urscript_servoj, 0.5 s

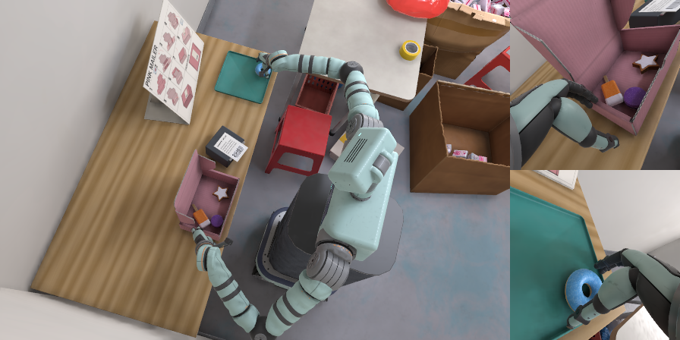R joints 23 72 -26 81 59 -69 85, 490 -580 831, -1 0 -100, 68 -74 0, 81, tips 12 -8 104, 18 86 105, 3 87 105. L joints 23 51 -15 114 90 -87 43, 444 222 890, -21 -23 -95, -90 42 10, 60, tips 13 -3 104, 18 -75 105, 3 -75 105. Torso joints 255. Base. Camera 303 481 2380, 4 -36 -93, -94 -32 8
servoj([0.3970, 1.2562, -0.4607, 1.4109, 1.0298, -1.1991, 1.4885]) # right
rq_move(0) # right
set_thumb([0.012, -0.008, 0.104]) # right
set_index([0.018, 0.086, 0.105]) # right
set_middle([0.003, 0.087, 0.105]) # right
servoj([0.4073, 0.8833, -0.2616, 1.9865, 1.5707, -1.5247, 0.7550]) # left
rq_move(64) # left
set_thumb([0.013, -0.003, 0.104]) # left
set_index([0.018, -0.075, 0.105]) # left
set_middle([0.003, -0.075, 0.105]) # left
set_torso([0.255])
set_base([0.000, 0.000, 0.0000])

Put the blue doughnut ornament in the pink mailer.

servoj([0.4020, 1.2327, -0.4687, 1.3874, 1.0066, -1.1857, 1.4882]) # right
rq_move(19) # right
set_thumb([0.012, -0.001, 0.104]) # right
set_index([0.018, 0.081, 0.105]) # right
set_middle([0.003, 0.081, 0.105]) # right
servoj([0.4132, 0.8803, -0.2754, 1.9743, 1.5732, -1.5339, 0.7578]) # left
set_index([0.017, -0.076, 0.106]) # left
set_base([0.000, 0.000, -0.0002])
